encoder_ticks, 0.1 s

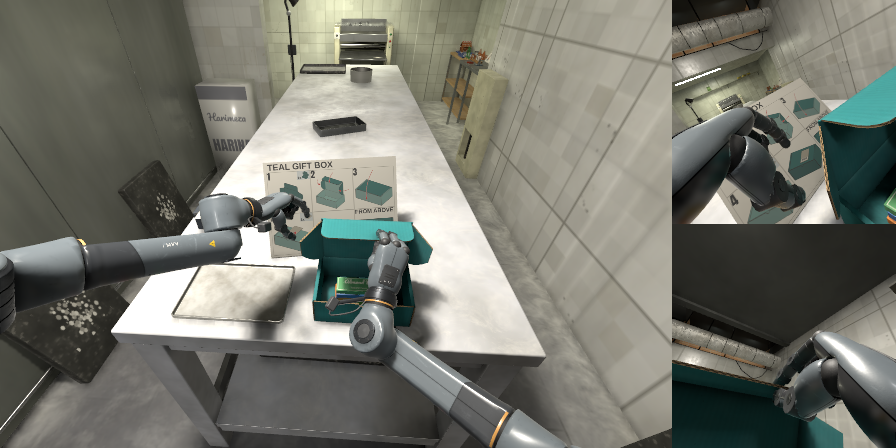R joints 25 21 -49 75 -90 -68 140, 661 -76 239, 99 -1 -16, 15 -37 92, 0, tips 17 38 122, 24 51 124, 6 45 64, -14 43 56. L joints 68 58 -89 82 36 -3 72, 740 131 207, 26 -40 -88, -86 32 -40, 34, tips 17 -11 124, 27 -81 125, 6 -44 75, -13 -40 67. Torso joints 855. Base. Head 3 38. Camera 135 4 682, 79 4 -61, 5 -100 0
2337,2290,1494,2900,1024,1275,3640,0,17,38,122,24,51,124,6,45,64,-14,43,56,2827,2713,1038,2984,2454,2017,2866,34,17,-11,124,27,-81,125,6,-44,75,-13,-40,67,855,0,0,2048,2078,2480

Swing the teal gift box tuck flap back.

2334,2291,1495,2902,1027,1276,3636,0,17,39,122,24,50,124,6,45,64,-13,43,56,2829,2711,1035,2982,2456,2018,2866,35,17,-11,124,27,-81,125,6,-44,75,-13,-40,66,854,0,0,2048,2078,2480
